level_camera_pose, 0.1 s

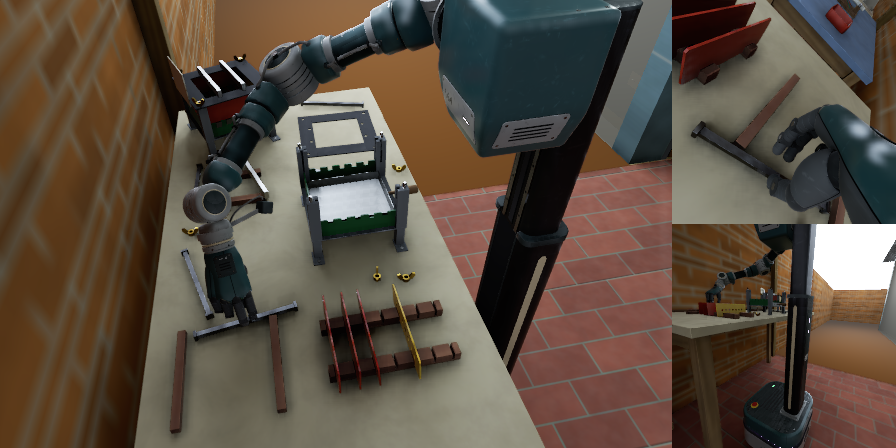R -210 751 568, 1 100 -1, 33 -1 -94, 21, tips 15 29 124, 24 65 125, 6 65 125, -10 41 66, -22 39 59. Base. Camera 1594, -3 68 73, 100 4 0
R448688392501600499533499406021t500500500i500500500m500500500r500500500l500500500 B500500500

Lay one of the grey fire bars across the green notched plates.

R447689392501600499533499406021l501500500
